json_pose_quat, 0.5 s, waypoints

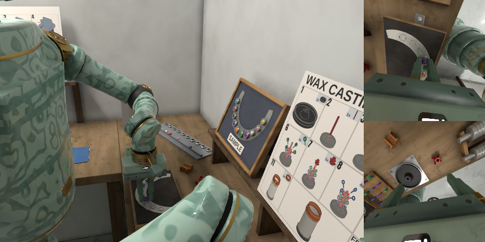R 456 -342 962, 0 0 -100, -7 -100 0, 110. L 330 72 882, 0 0 -100, -97 -23 0, 15. Base. Camera 417 -594 1394, 2 92 -39, 100 -1 1
{"right": {"position": [0.456, -0.342, 0.962], "rotation": [0.001, 0.999, -0.038, 0.000], "gripper": 0.110}, "left": {"position": [0.330, 0.072, 0.882], "rotation": [0.001, 0.784, -0.620, -0.001], "gripper": 0.015}, "base": [0.000, 0.000, 0.000]}

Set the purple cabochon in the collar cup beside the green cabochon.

{"left": {"position": [0.330, 0.073, 0.875], "rotation": [0.003, 0.784, -0.620, 0.000], "gripper": 0.013}}
